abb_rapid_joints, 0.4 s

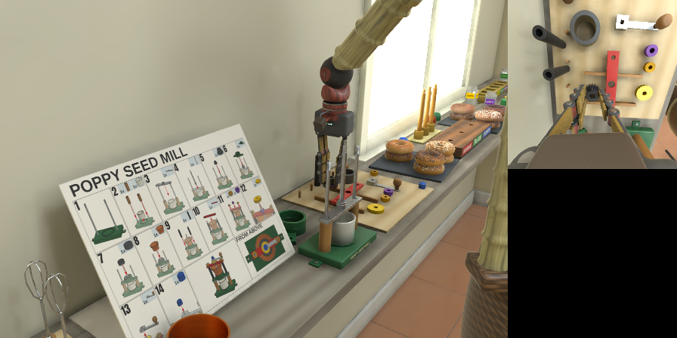R joints -39 26 29 82 -1 43 69, 519 395 72, 1 0 -100, -50 -87 0, 26. Torso joints 245. Base. Camera -708 540 564, 93 5 -36, 5 -100 -1
MoveAbsJ [-39.1,25.7,28.6,81.9,-0.5,43.0,69.2], vmax, fine, tool0;
g_MoveTo 25.7;
Set_torso [245.3];
Set_base [0.0,0.0,0.0];

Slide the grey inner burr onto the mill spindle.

MoveAbsJ [-43.6,14.5,28.0,90.1,-0.4,47.1,73.6], vmax, fine, tool0;
g_MoveTo 16.3;
Set_base [0.1,-0.1,0.0];
